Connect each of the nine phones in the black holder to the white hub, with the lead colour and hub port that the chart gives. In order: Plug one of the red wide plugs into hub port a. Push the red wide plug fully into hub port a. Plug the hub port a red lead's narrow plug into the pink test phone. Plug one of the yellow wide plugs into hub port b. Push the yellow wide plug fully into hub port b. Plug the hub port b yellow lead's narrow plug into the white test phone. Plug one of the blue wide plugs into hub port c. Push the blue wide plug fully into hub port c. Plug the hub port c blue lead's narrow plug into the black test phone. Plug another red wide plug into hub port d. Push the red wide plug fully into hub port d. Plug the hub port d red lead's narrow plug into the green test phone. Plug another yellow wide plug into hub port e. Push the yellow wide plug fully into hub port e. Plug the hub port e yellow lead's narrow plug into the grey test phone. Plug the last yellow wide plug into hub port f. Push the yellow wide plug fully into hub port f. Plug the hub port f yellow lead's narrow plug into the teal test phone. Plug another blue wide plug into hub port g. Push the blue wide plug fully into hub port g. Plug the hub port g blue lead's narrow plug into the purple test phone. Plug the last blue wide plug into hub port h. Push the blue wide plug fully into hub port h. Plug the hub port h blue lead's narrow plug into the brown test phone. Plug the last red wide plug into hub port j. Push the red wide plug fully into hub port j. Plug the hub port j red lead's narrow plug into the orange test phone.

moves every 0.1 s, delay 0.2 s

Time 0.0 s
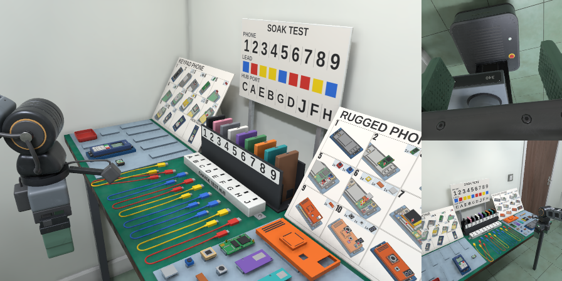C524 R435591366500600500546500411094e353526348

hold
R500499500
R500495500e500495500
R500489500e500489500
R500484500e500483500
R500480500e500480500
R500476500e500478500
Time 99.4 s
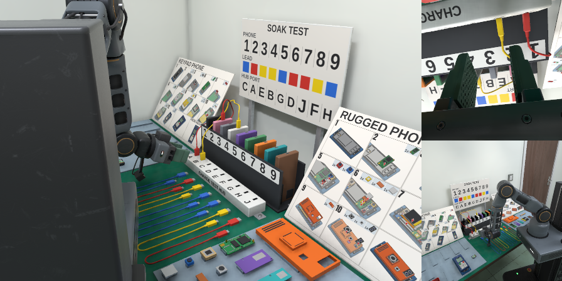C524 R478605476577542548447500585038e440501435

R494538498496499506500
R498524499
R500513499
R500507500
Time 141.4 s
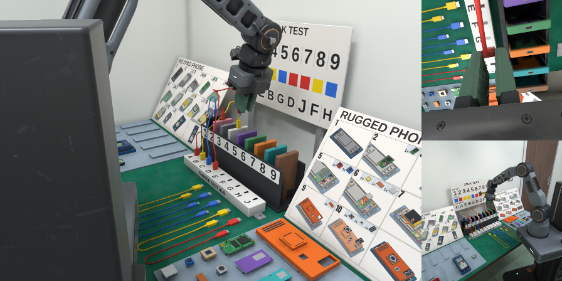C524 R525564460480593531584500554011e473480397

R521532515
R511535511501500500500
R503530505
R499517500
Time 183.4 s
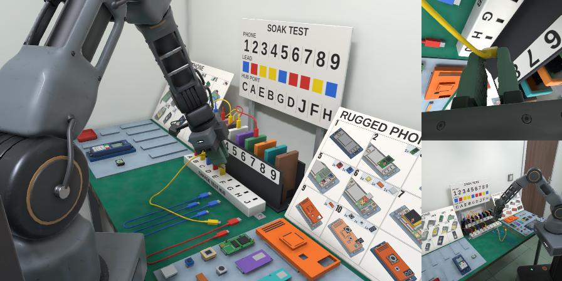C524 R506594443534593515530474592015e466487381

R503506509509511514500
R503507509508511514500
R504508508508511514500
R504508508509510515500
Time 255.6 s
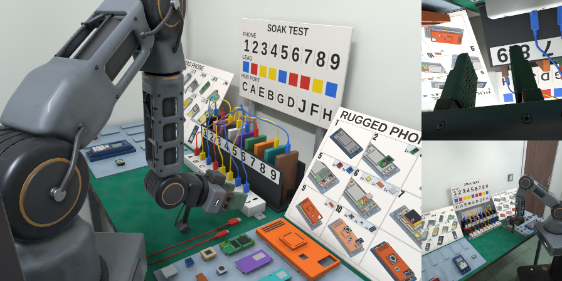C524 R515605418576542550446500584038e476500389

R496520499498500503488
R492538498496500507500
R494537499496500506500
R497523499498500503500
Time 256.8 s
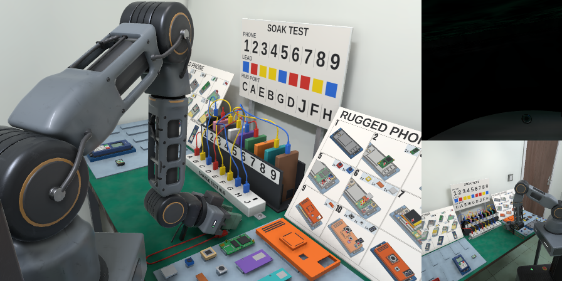C524 R513620417573549547446500584022e478510396

R499503503500499501500
hold
hold
hold
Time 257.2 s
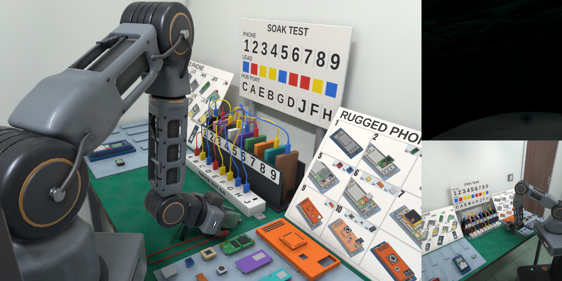C524 R513620417573549547446500584015e478510396

R500486503499505507500
R500470504499511512500
R499461503499514514500
R499465502499514514500
R501470504500515514500
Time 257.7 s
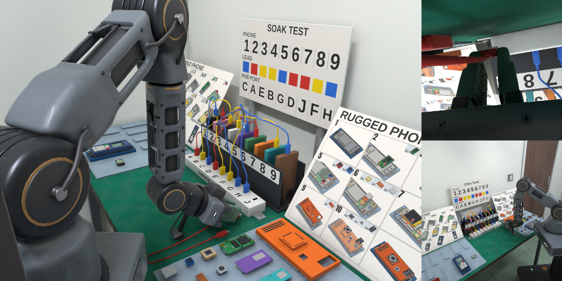C524 R513612418572558539455496589015e472496388

R502475505501515514500
R502479505501515513500
R503482505502514513500
R503486506503514513500
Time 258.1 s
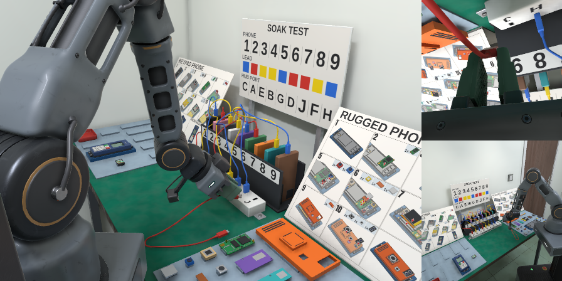C524 R513599420564573523479488597015e467485378

R504489506504514513500
R504493506505514514500
R505495505506514514500
R506497505506514514500
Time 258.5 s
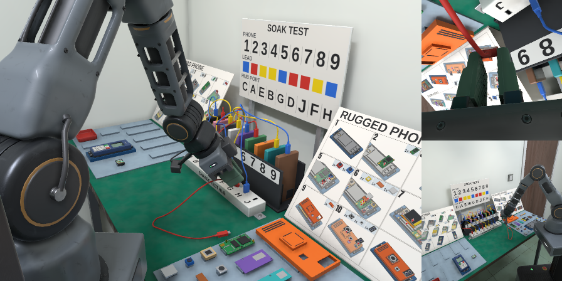C524 R515594422555582516499482598015e467481373

R505499505506513513500
R505501504507512513500
R506502504508512514500
R507504504508512514500
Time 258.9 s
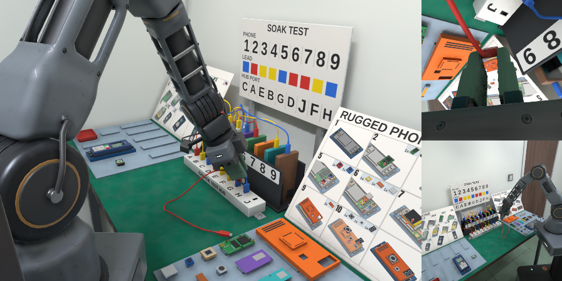C524 R517593424541590514522476594015e470482372

R506505504508512514500
R506506504508511514500
R506507504508511515500
R507508503509511515500
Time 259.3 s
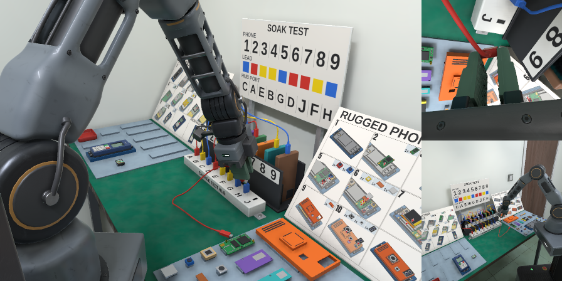C524 R519595426524595519543472586015e475484372

R507508503509510515500
R507509503509510514500
R507510503509510515500
R507510503510510515500
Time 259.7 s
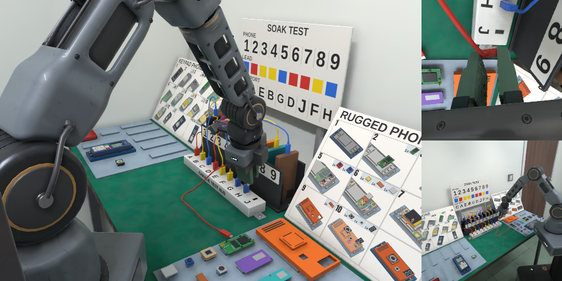C524 R522598427507596527561474575015e482488372

R507510503510509515500
R507511502509509515500
R507511502508509514500
R507512502507506511500
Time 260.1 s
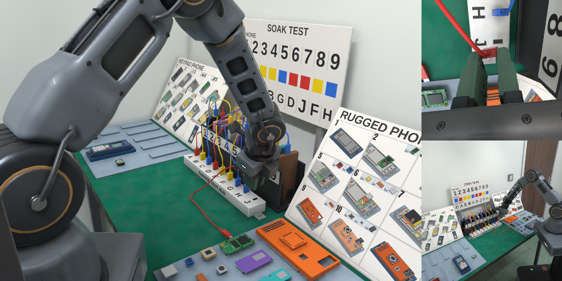C524 R525603429491591540576480562015e490493372

R506512503504504507500
R504508502502502503500
hold
hold
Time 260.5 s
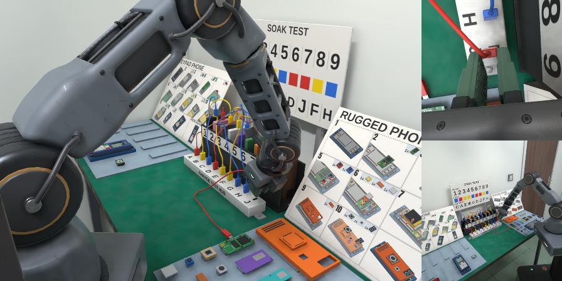C524 R528608430482586548583487554015e496499372

R499500500
R500501500
R500504500
R500507500
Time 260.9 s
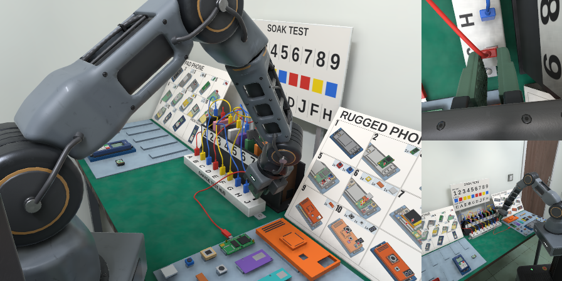C524 R528608430482586548583487554015e496499372

R500507501
R500506501
R499504501
R498503500
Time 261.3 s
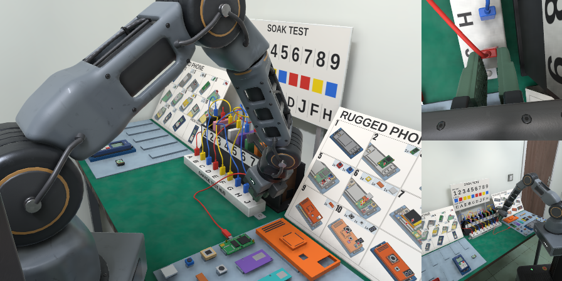C524 R528611430482586548583487554015e497501373

R499504500
R500506500
R499508499
R499508499
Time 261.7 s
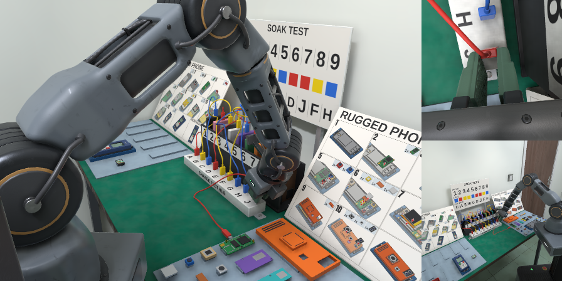C524 R528612430482585549583487553015e497502373

hold
hold
R499505499
R498502499498500500510
R498502499498500500508
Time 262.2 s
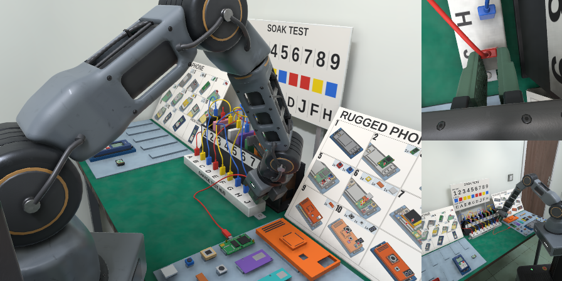C524 R528612430482585549583486553015e497502373

hold
hold
hold
R500500500
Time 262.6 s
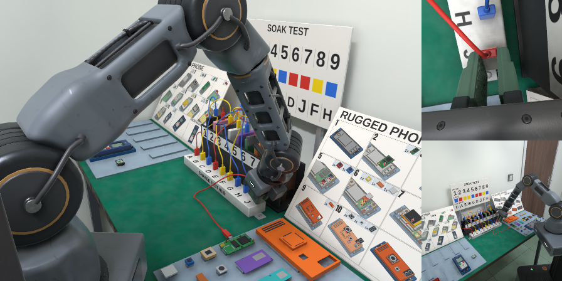C524 R528612430483586548584487553023e497502373

R500498501
R496491507502500496500
R493483512504500493500
R492482513503500495500
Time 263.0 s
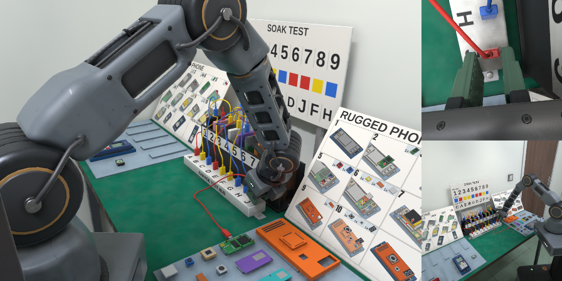C524 R527611431484586549583485553023e496501374

R494486511502500498486
hold
R500499502500500500500
R501502500
